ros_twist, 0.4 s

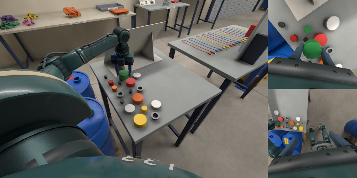R 414 46 478, 0 0 -100, 0 -100 0, 110. L 476 448 90, -1 -1 -100, 50 -87 0, 58. Base. Head 40 44. Camera 92 53 499, 55 46 -69, 64 -77 0

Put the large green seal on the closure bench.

right_twist: {linear: {x: 0.000, y: 0.000, z: 0.000}, angular: {x: 0.00, y: 0.00, z: 0.00}}
right_gripper: {position: 0.110}
left_twist: {linear: {x: 0.184, y: -0.150, z: -0.034}, angular: {x: 0.01, y: 0.00, z: 0.00}}
left_gripper: {position: 0.048}
cmd_vel: {linear: {x: 0.000, y: 0.000}, angular: {z: 0.000}}
head: {pan: 0.00, tilt: 0.00}
